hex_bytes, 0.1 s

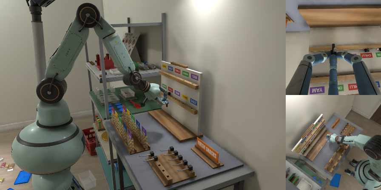R 114 412 1137, 71 61 35, -6 -45 89, 10, tips 0 -15 146, 12 9 146, 8 -5 130. Base. Camera 636, -1 31 95, 100 4 0

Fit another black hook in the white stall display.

80B90A87C800800800FFF800800800800800800800800800800800800
